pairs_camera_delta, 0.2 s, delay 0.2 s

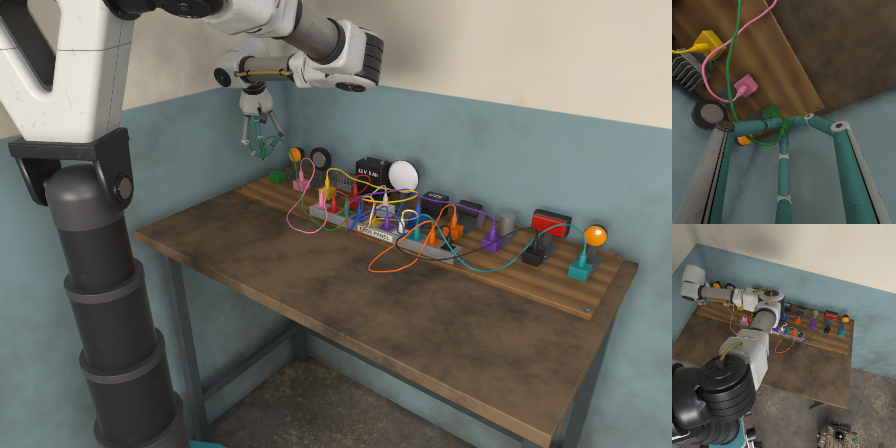R -199 -200 1436, 2 66 75, -98 -13 14, 7, tips 0 -9 198, 10 6 198, -8 4 198. Base. Camera 608, -1 -89 -46

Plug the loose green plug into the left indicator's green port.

position x=+11 y=-19 z=+40 rotation rx=+1.8 ry=-12.3 rz=-14.8 grip=+1 thumb thumb_x=+0 thumb_y=+15 thumb_z=-5 index index_x=-20 index_y=-12 index_z=-9 middle middle_x=+19 middle_y=-12 middle_z=-9 | base forward=+0 left=+0 turn_left=+0.0
